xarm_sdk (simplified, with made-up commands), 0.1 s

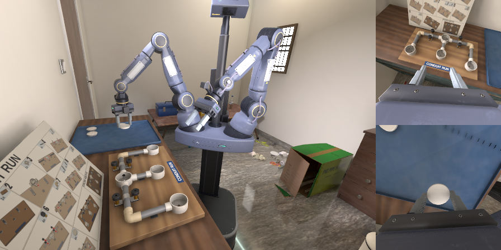R 210 -514 107, -1 -1 -100, -85 52 0, 58. L 382 -76 222, 51 -47 -72, -67 -74 1, 60. Base. Camera 1032 40 478, -91 -19 -36, -22 97 4
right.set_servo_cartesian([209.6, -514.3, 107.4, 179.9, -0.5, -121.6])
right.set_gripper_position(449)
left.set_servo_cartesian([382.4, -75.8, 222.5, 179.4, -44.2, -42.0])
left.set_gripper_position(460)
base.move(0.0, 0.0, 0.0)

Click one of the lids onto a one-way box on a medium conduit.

right.set_servo_cartesian([246.4, -472.9, 108.6, 180.0, 0.0, -118.1])
right.set_gripper_position(372)
left.set_servo_cartesian([382.3, -75.8, 222.5, 179.4, -44.2, -42.1])
base.move(0.0, -0.1, 0.0)
